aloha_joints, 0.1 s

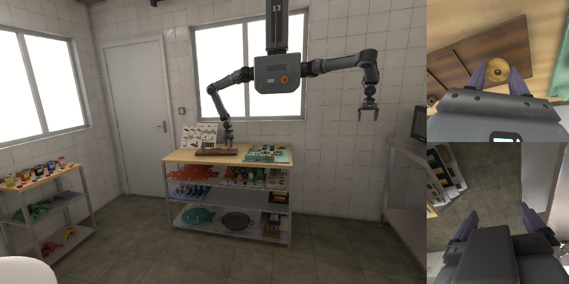R joints 78 126 -106 110 -63 -2 72, 100 -639 338, 0 0 -100, 0 -100 0, 94. L joints 46 73 -120 98 -18 -19 -96, 179 460 81, 0 0 -100, -36 -93 0, 49. Torso joints 764. Base. Camera -1780 -101 655, 91 33 -25, 33 -94 -7
[0.796, 1.276, -2.089, 1.707, -0.317, -0.338, -1.677, 0.52, 1.356, 2.198, -1.857, 1.913, -1.093, -0.033, 1.258, 1.00, 0.764, 0.000, 0.000, 0.000]

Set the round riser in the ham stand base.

[0.797, 1.258, -2.104, 1.688, -0.303, -0.332, -1.670, 0.41, 1.356, 2.198, -1.857, 1.913, -1.093, -0.033, 1.258, 1.00, 0.764, 0.000, 0.000, 0.000]
